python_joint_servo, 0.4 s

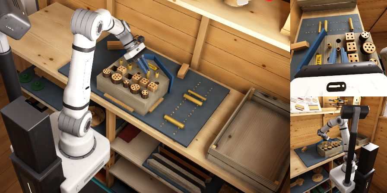R joints -15 14 116 -47 72 128, 491 -48 1026, 1 -71 -70, -100 -2 1, 13. Torso joints 441. Base. Camera -523 -658 2049, 60 36 -71, 58 -81 9
arm.servo_j([-0.253, 0.248, 2.016, -0.819, 1.252, 2.226])
arm.gripper.move(0.013)
torso.move(0.441)
base.move(0.000, 0.000, 0.000)

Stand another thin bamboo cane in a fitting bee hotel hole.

arm.servo_j([-0.252, 0.283, 2.048, -0.835, 1.203, 2.278])
arm.gripper.move(0.000)
